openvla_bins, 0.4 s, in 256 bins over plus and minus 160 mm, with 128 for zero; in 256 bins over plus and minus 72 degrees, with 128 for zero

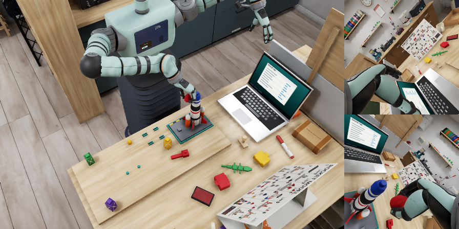R 70 -71 1277, 4 62 78, 87 36 -33, 23, tips 13 19 104, 18 56 105, 3 53 105. L 382 -350 1273, 2 60 80, -56 -66 50, 81, tips 13 10 103, 18 -89 104, 3 -90 105. Base. Camera 1254, -2 -60 -80

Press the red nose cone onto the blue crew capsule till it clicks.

158 100 140 128 127 125 25 128 128 128 128 128 128 128 128 128 129 128 128 128 128 128 255 128 128 128 128 128 128 128 128 128 128 128 128
